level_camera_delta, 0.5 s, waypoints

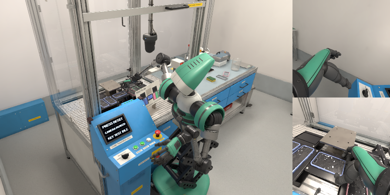R -211 988 1810, -35 89 -29, -66 -2 75, 42, tips 16 8 118, 15 87 119, 7 43 71, -10 41 61, -22 41 55. L 54 776 774, -86 50 10, 21 16 96, 96, tips 15 12 123, 21 -106 124, 4 -106 125, -13 -107 122, -28 -104 102. Base. Camera 1093, 1 51 86, 100 -1 0

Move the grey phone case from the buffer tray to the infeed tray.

R541500598498500502499t500500500i500500500m500500503r500499504l501499504 L500500500 B500500500
